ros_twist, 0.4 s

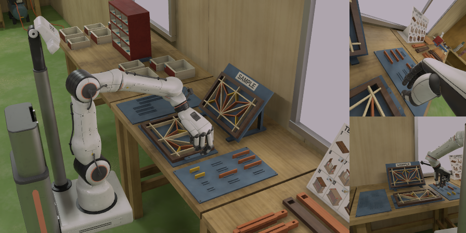R 531 -4 68, 0 0 -100, 51 -86 0, 13, tips 21 50 176, 33 84 178, 9 84 178, -14 57 94, -31 56 85. Base. Camera -161 -1535 1233, 30 80 -51, 93 -36 -2

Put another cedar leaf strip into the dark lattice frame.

twist: {linear: {x: 0.149, y: -0.213, z: -0.006}, angular: {x: -0.13, y: -0.05, z: -0.69}}
gripper: {position: 0.012}
thumb: {thumb_x: 0.000, thumb_y: 0.000, thumb_z: 0.000}
index: {index_x: 0.000, index_y: 0.000, index_z: 0.000}
middle: {middle_x: 0.000, middle_y: 0.000, middle_z: 0.000}
ring: {ring_x: 0.000, ring_y: 0.000, ring_z: 0.000}
little: {little_x: 0.000, little_y: 0.000, little_z: 0.000}
cmd_vel: {linear: {x: 0.000, y: 0.000}, angular: {z: 0.000}}
